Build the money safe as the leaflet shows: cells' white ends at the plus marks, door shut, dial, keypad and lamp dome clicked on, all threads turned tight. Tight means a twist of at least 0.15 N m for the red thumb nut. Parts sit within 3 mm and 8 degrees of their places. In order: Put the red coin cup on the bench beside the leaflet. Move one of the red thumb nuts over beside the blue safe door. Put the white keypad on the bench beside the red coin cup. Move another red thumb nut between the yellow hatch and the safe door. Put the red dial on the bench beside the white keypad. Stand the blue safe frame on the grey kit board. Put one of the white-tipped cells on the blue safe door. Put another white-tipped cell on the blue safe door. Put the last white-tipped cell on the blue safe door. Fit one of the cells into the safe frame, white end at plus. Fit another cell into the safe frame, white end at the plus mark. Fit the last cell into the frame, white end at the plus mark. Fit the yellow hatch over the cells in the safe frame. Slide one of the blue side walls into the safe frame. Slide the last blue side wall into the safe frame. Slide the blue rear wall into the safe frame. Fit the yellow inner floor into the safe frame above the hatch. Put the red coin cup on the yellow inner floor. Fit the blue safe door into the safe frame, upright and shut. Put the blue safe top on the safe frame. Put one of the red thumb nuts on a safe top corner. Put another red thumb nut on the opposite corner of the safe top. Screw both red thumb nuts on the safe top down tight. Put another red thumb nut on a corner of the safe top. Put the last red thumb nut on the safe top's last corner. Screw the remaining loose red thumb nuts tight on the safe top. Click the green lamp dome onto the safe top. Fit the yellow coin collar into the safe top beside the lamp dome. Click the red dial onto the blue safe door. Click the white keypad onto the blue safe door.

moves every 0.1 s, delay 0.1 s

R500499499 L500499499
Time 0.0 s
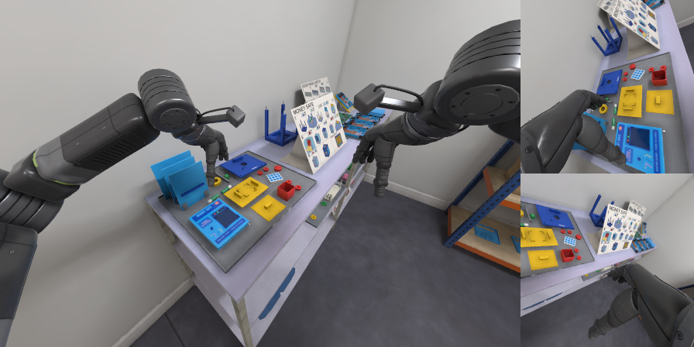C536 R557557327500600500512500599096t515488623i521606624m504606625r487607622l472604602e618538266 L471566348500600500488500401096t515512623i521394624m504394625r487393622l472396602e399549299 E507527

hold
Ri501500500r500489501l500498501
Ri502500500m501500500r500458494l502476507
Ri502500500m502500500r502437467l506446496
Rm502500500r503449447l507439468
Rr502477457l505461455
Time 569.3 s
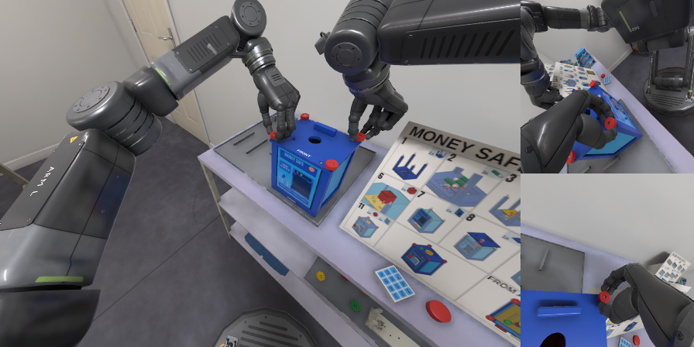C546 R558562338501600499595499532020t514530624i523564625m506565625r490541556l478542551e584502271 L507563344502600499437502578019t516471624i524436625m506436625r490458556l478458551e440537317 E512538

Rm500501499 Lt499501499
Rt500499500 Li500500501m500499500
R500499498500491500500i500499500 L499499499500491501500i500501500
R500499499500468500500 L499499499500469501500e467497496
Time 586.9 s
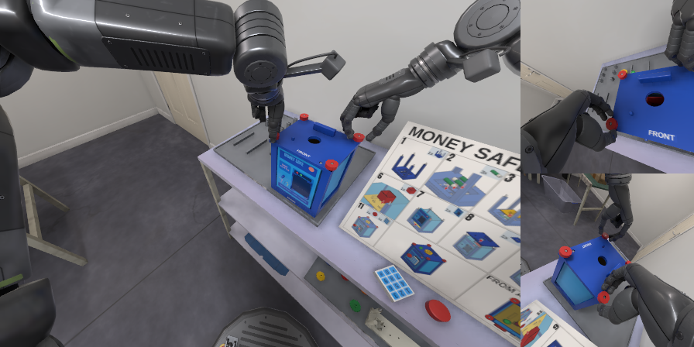C546 R558562339502600499406502535025t515526624i523567625m506567625r490539565l479539559e613533267 L507563344501600499500499400026t515473624i524432626m506433625r490460562l479460556e429502299 E512538

R498500499499453500500 L499499498500454501500t501500501
R497500499499477500500r500500501 L499500498500477501500r500500502l500500502
R498499498500494499500 Lr500500502
L499499497499499500500t500499500
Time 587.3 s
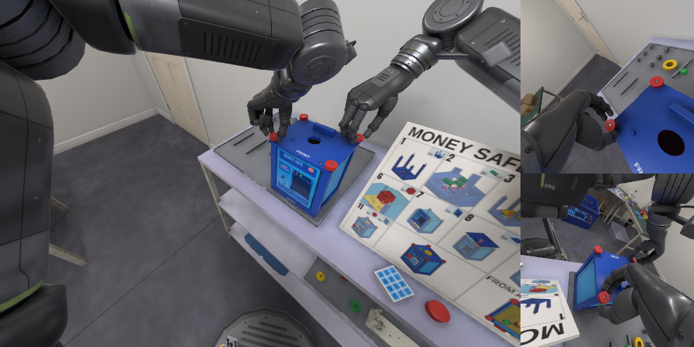C546 R557562339501600499404500473026t515526624i523567625m506567625r490540566l479539559e600536279 L507563344501600500558499418027t515475625i524432626m506433625r490460564l478460558e446499298 E512538

L500499498l501501501
Lr500500501
hold
Rt500502500m500499500 Lt500497500i500504500m500501501
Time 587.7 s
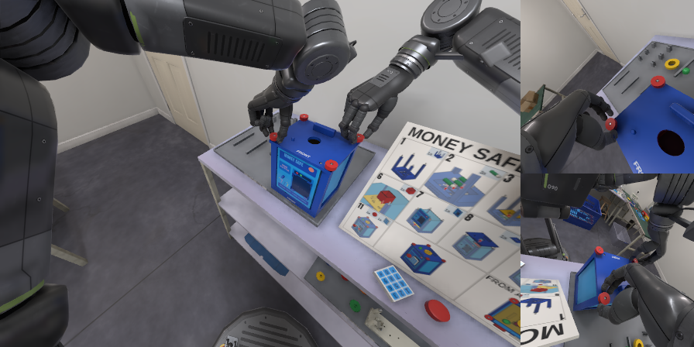C546 R557563339501600499404501473026t515526624i523567625m506567625r490540566l479539559e600536280 L507563344501600499558498419026t515474625i524432626m506433625r490460565l479461559e447499298 E512538

R499498499t500505500i500497500m500495500 Lt500494500i500506500m500504501
R500499500500501500500 L499499498500501500500m500505500
R500499500t500499500 Lt500492498i499504499m500503499
R499499499500503499500t500504499i500501500 L499499499500503500500t501486495i498506497m500504497r500500497l500500497
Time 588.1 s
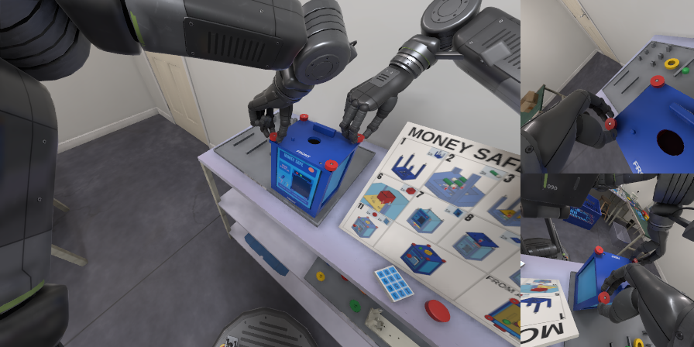C546 R558562339501600499404501473021t515528625i523564625m506563625r490540566l479539559e600536280 L507563344501600499558498419020t515471625i524436626m506436626r490460566l479461560e447499298 E512538

R499499499501520499500t502519494i499493498m500491496r500500498l500500499e518498486 L499500500501520499500t501490497i499505498m500502498l501500497e482500500
R499499499501543499500t504534486i498486495m500484492r500500497l501500497 L499499500501542499500t501487496i499509497m500505498r500500497
R499499499502558500500t505538481i498483493m499481490e541493460 L499498499501557499500t502480494i499511497m500508498r500500497l501500497e444511503
R499498499502562500500t504534484i498484494r500500497l501501497 L499499499501563499500t502474491i498514496m499511496
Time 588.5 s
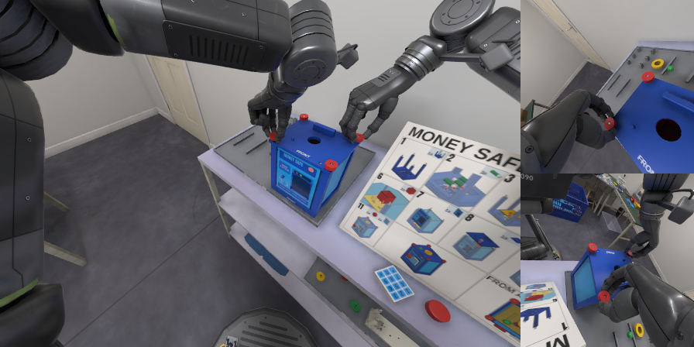C546 R558563339502600499400502499016t515532624i523563624m506563625r490540564l479539558e606535274 L507563344501600499536499407017t515469624i524437625m506438624r491460563l480461557e440499298 E512538

R498498499502560500500m499482492r500500497 L499499499501561499500t502480493i498512497m499508497r500500497e445528507
R498498499502556500500t504531486i497485495m501485493l500500498e513474471 L499499499501557499500t501483494i498510497m500507497r499500497l500500498
R498498500502554500500t503528488i497487496m501487494r500500497l500500498 L499499499501554499500t501487496i498508497m501505498
R498498499501553500500t503524491i498490497m500490496l500500498 L500499499501553499500t501490497i499506498m501504499r500499497l500499498e472544514
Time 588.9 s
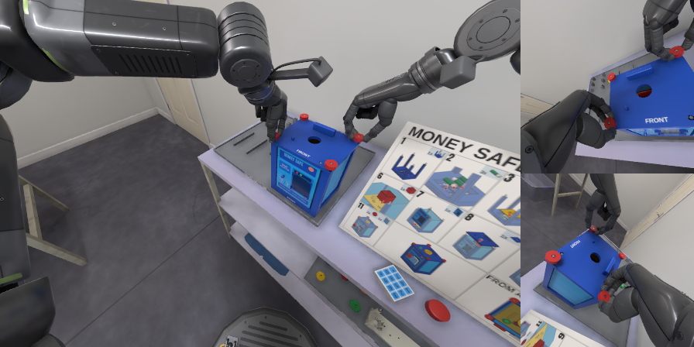C546 R558563339503600499430503571014t515532624i524562624m505561624r490540561l479540555e617528261 L507563344500600499457499410015t515468624i524438626m505438625r491460560l480461554e419508301 E512538

R498498499501553500500t502519493i498492497m500492496r500501497l500501498 L499499499501552499500t501491498m500503499r500499498e484551519
R499499499501553500500t502515495i499494498m500494497l500501498 L499499500500552499500t501492498l500499499
R499499500501553500500t502511497i499496499m500495498e472468510 L499499500500553499500t501490498r499499499l500499499
R499498500501554499500m500494498r500501499l500501499 L500499499501554499500t501492498i499505499
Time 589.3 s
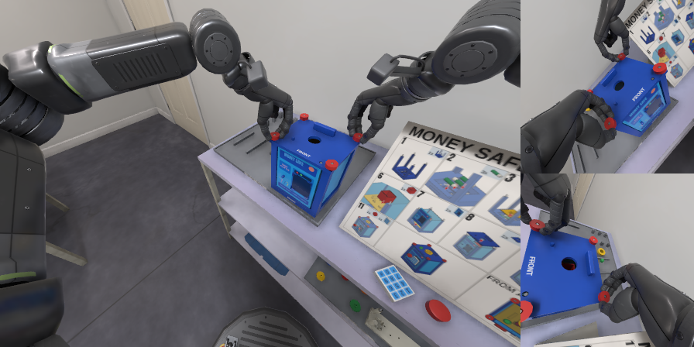C546 R558563339501600498493502600016t514532624i524562624m506562625r490541558l479541552e614517257 L507563344501600499409500459017t515469624i524438625m506438625r490459557l479460552e412526307 E512538

R499499500501558498500t503516495i498494498m500492497l500501499 L500499499501558499500t501491498r500498499l500499499
R500499500501561498500t504519494i498492498m500491497r499501499e449477528 L500499499501561499500
R500499500501563499500i498492497m500491496r499501499e443481529 L500499499501563499500t500492498m500502499l500499500
R500499499501560499500t503514495i499494498m500493497e446487526 L500499498501559499500t500495499i499503499m500501500
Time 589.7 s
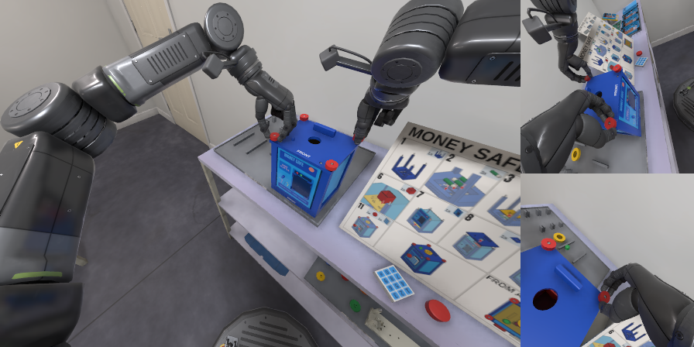C546 R558563339501600499563500577016t514531624i523562625m506562625r490541557l478542551e599506265 L507563344501600499406501533017t516469625i525437626m506438625r490458556l478459551e424536314 E512538

R500498499500540499500t501504499i500499499m500498499r501500500 L500499498501539500500t500499500i500501500m500501500
Rt500499500i500501500m500501500 L500499498501517500500t500501500i500499500m500499500r500501500l500501500
R500498498499504499500t500499500i500502500m500502500 L499499498501504501500t500501500
Rt501499500i500503500m500503500 Lt500502500i500498500m500498500
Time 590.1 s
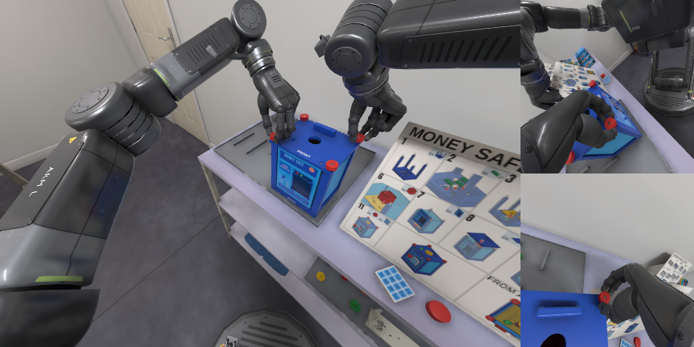C546 R558563339501600500595499532019t513529624i524563624m505562625r491542556l478542551e584503271 L507563344502600499438502578019t516471625i525436626m506437625r490458556l478459551e439537317 E512538

Rt501499500i500503500 Lt500502500i500497500m500497500
Rm500502500 Lt500503500i500496500m500496500
Ri500501500 L500499499
Rt500499500i500499500m500502500r499499502l500499501 Lm500499500r500500503l501501502
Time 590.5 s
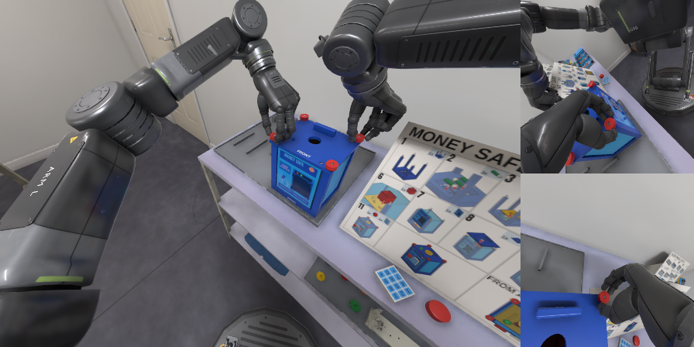C546 R558563339502600499595499532023t514528624i524566624m505565625r491542556l478542551e584503272 L507563344502600499438502578024t515473625i525434626m506434625r490458556l478459551e440537317 E512538

Rt501498500i500500501r499499504l500499503 Lr500501504l501501505
R500499499500494500500m501501500l500499503 L500499499500494500500i499500500r499499505
R500498499500473501500r500499506l501498506 L500499499500473500500t500499499r500501505e471499497
R500498499499451501500i500501500l500499503e540503477 L499498499500451501500r500501505l500500502
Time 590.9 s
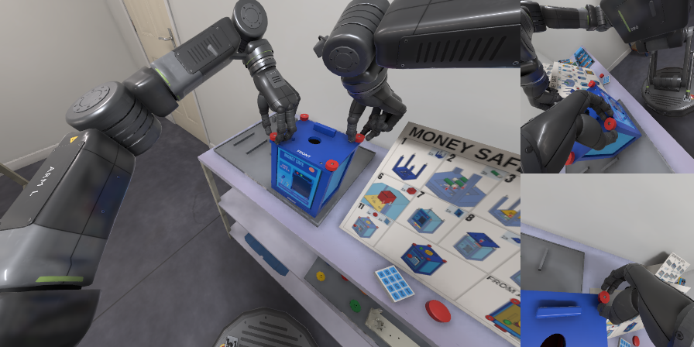C546 R558563339502600499594499534025t515527624i524566625m506567625r490541560l478541553e584503271 L507563344501600499436502577027t515474625i524432626m506433625r490459560l479460555e439537317 E512538

R500497498499439501500r500500504l500500503 L499497498499439500500m501500500l500500502
R499498498500438500500r500500502l500500502 L500497498499437500500
R500499498500441501500r500500502l501499502e546526477 L500499499499441499500r500500501l500500502e460481482
R501500500500444501500l501500501 L501499500500444499500e471469479
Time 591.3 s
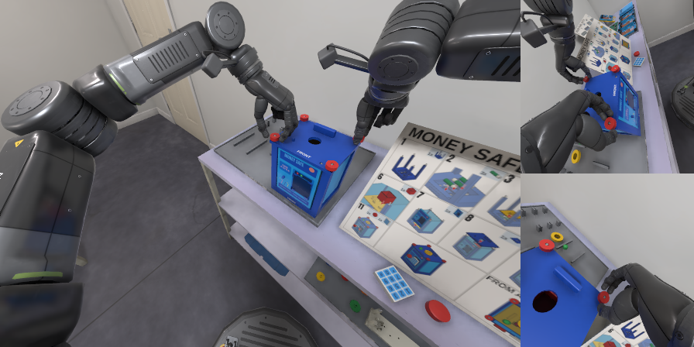C546 R558562339502600498549501587026t515526624i524567625m506567625r490540565l478540558e602507263 L507563344500600499401500516026t515473624i524432626m506433625r490460565l478460558e420534313 E512538

R501499499500447501500l501500501 L500499499500447499500
R500499499500449501500l500500501 L500498498500449500500
R500499499499449501500e519539504 L500498498500449500500e508461485
R501499500499448501500e512542512 L500498499500448500500
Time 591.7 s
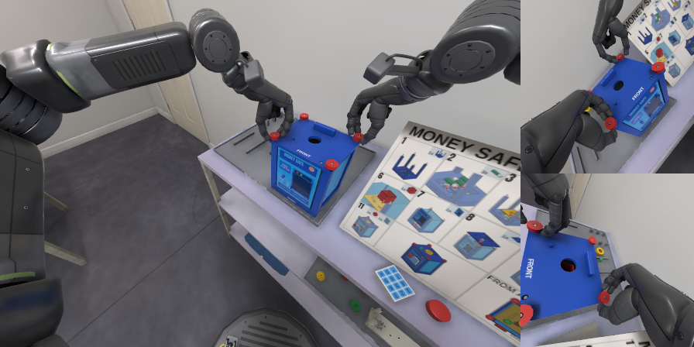C546 R557562339502600499478502598026t515526624i524567625m506567625r490540566l479539559e614517256 L507563344501600499416500446026t515473624i524432626m507433625r490460566l478460559e412522305 E512538

R501499500499446501500 L500498499499446500500
R501500500499444501500 L500499499499443500500
R499499500499441501500 L500499500499440501500e551469495
R499500499499438501500 L499499500500438501500
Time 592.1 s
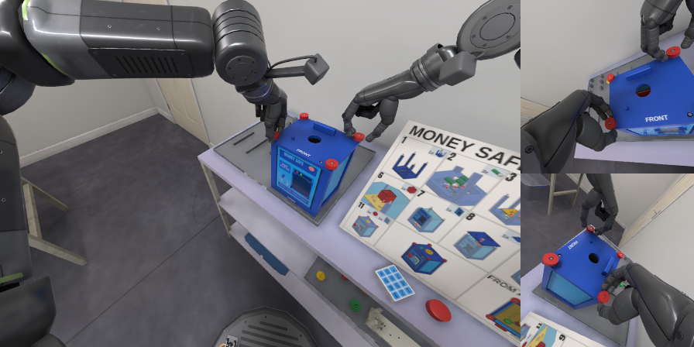C546 R558562339502600499420503560026t515526624i524567625m506567625r490540566l479539560e616531263 L507563343502600498472499404026t515473624i524432626m507433625r490460566l478460559e422508301 E512538

R499500499499436501500 L500499499499436501500e565482496
R498501499499446501500 L500500498499446501500
R498499499500468500500 L500500498499468501500
R498499498500488499500
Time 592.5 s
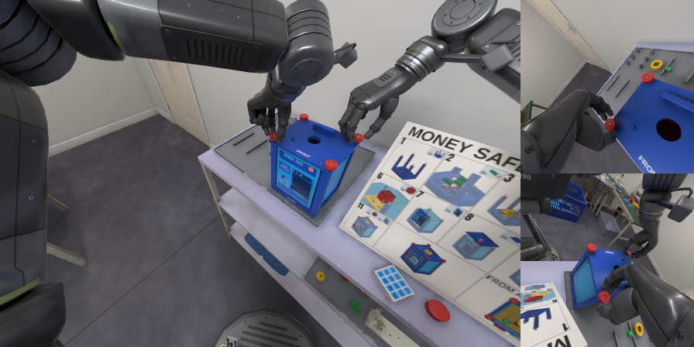C546 R558563339501600499401501483026t515526624i524567625m506567625r490540566l479539560e603536278 L507563344502600499550498413026t515474624i524432626m507433625r490460566l478460559e443500300 E512538

hold
hold
hold
R500499500
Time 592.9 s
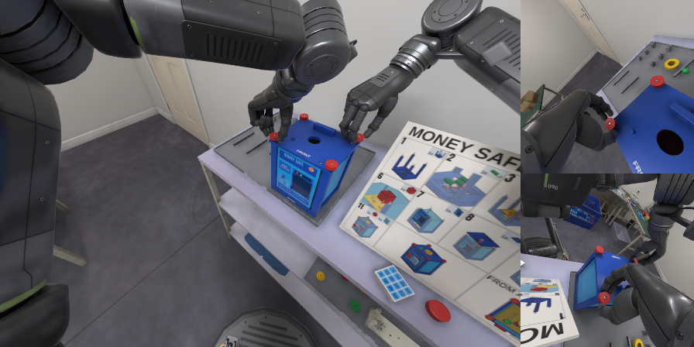C546 R557562339502600499404501473026t515526624i524567625m506567625r490540566l479539560e600536280 L507563344502600499558498419026t515474624i524432626m507433625r490460566l478460559e446500300 E512538

hold
L499500500
hold
hold
hold
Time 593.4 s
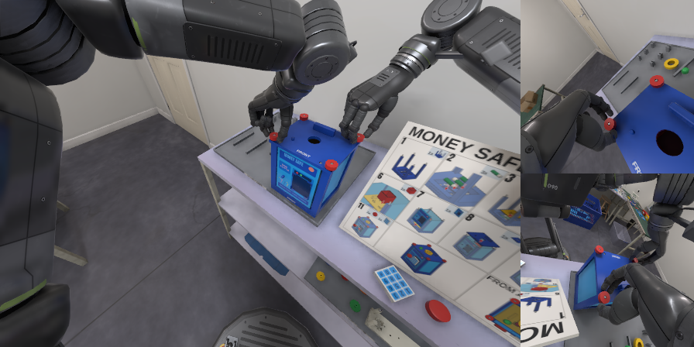C546 R558562339502600499404502473026t515526624i524567625m506567625r490540566l479539560e600536280 L507563344501600499558498419026t515474624i524432626m507433625r490460566l478460559e447500300 E512538

Rt500504500i500495500m500496500 L499498499t500496500i500506499m500505500
R498499499500501500500 L499498498
Ri500495500m500496500 L499498498501501500500
R498499499500505500500t501505499i499497499m500498499 L499498499501505500500t500494498i500503499m499502498
R499499499501525500500t502521493i498491497m499491496r500501498l500500498e521497484 L499499499500522500500t502479493i498510497m499510495r500499498l501500498
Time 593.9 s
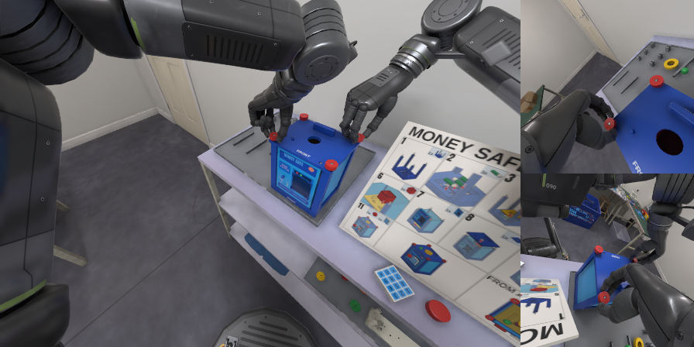C546 R557562339502600499403501474020t515528624i524563626m506563625r490540566l479539560e600536279 L507563344501600499557499418020t515471624i524437625m507436626r490460566l478460559e446500299 E512538

R499499499501546499500t504534485i497484494m499485493r500500497l501500497 L499499499500540500500t504466485i497517494m499516492r500500497e461505502
R499498498501559500500t505536483i498483493m499485493r500500497 L498498499501551499500t504464483i497517493m499518492l501499497
R498498499502562500500t506534485i498481493m499485493r500500497l501501497 L498498499501555499500t503464483i498518493m499518492r500500497e446516503
R498498499502559500500t506532486i498482493r500500497 L498498499501552499500t502466484r500500497l500500498
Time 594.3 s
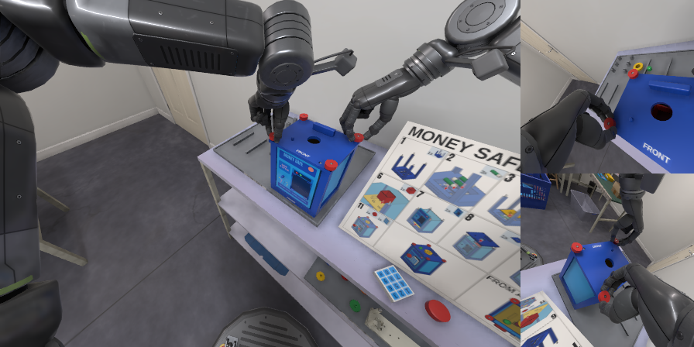C546 R557563339502600498406503534015t513532623i524562625m506561624r490540563l479539557e611534270 L507564344501600499508499400014t518468623i523439625m505438624r490460563l479460556e434502300 E512538

R498498499502555500500t506529488i497484495m500487495r500500497l500500498e511473473 L498498500501549499500t500469486i498516494m501515493r500500497l500500498
R498498500501553500500t505525491i496488496m501490496r500500497l500500498 L499498500501547499500t499474489i497513495m501512494r500500497l500500498
R498498499501552500500t504519493i497491497m501493497l500500498 L499498500501546499500t499480493i497509497m501509497l500499498
R498499499501553500500t503514496i498493498m500495498r500501497l500501498e486469497 L499498500501547499500t499485495i497507498m500507497r500499497l500499498
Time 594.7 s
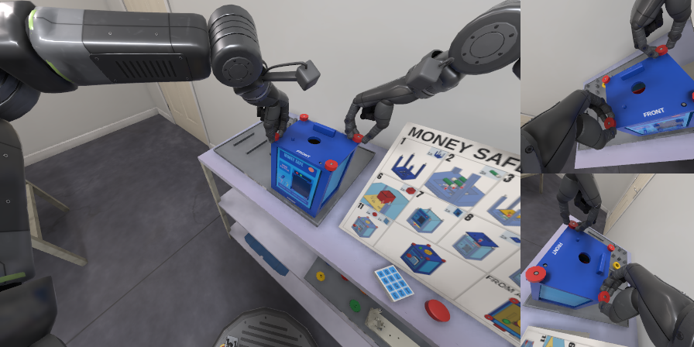C546 R558563339502600498454502589015t514531624i524562625m506561624r490540560l479540554e617525259 L507564344500600499445499416015t516468624i525440625m506437625r490460559l479460554e418511303 E512538

R498499499501555500500t503510497i499495498m500497499l500501498 L499498500500548499500t499488497i498505499m500506498l500499498e487548517
R498499500501558499500t503508498i499495498m500497499 L499499500500551499500t498492498i499504499m500504499l500499498e498561523
R498499500501562499500r499501499l500501499 L498499500500554499500t498492498i499503499r499499499
R499499500501565498500t503512497i498493498m500495498e450474528 L498499500501557499500t498492498
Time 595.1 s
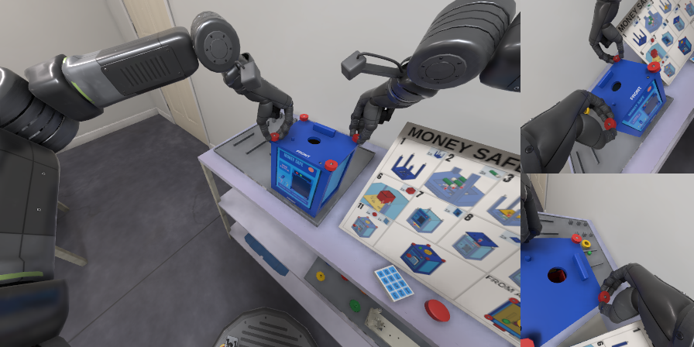C546 R557563339501600499526501597017t514530624i524562625m506562625r490541557l478541552e610513259 L507563344501600499406500467017t515470624i524439625m506437625r490459557l478458551e413528308 E512538

R499498499501566498500t504520494i498490497m500492497r500502499e443477530 L499499499501558499500r499499499
R500499499500565498500t504521493m500491496e440482530 L500499499501558499500t499491497i499505498m500505497
R500498499500549499500t502509498i499495499m500496499r500501500 L500499498500543500500t500496499i500502499m500503499
R500498499500525499500t500499500i500501500m500501500r500499500 L501498498500522500500t500501500i500499500m500500501r500500501
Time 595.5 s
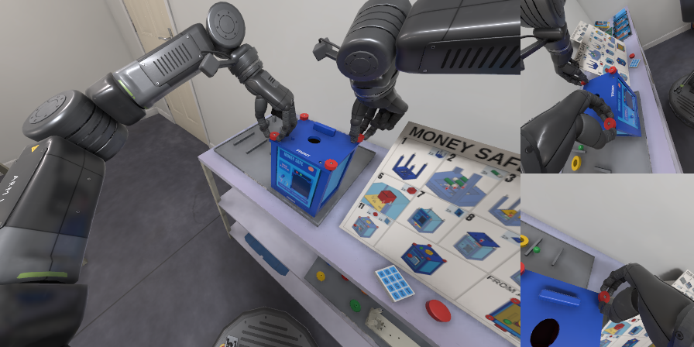C546 R558563339501600499590499543016t514531624i524562625m506561624r490543556l478542551e590504269 L507564344502600499409502541017t515470624i524439625m506437625r490458556l478458551e424539315 E512538

R500498498t500498500m500502500 Lt500501500m500499500
Rt501498500i500502500m500502500r500499500 Lt499502500i500498500m500498500
Rt501498500i500502500m500502500 Lt499502500i500497500m500497500
Ri500502500m500502500 Lt500502500i500497500m500497500
